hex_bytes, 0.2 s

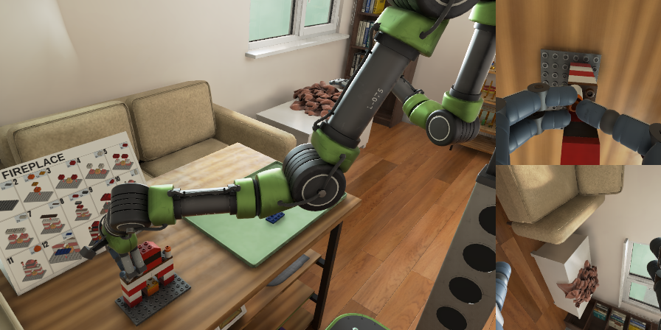R 383 482 1389, -45 50 74, -34 -86 38, 126, tips 0 -75 146, 12 74 147, -12 74 147. L -250 638 607, 0 100 3, -73 -2 68, 1, tips 0 7 129, 12 -10 131, -12 -13 131. Base. Camera 751, 2 50 87, 100 -4 0

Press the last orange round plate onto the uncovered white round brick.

8008008008008008000008008008008008008008008008008008037DB800800800FFF80082480C8007F17FF8007D7819800800800
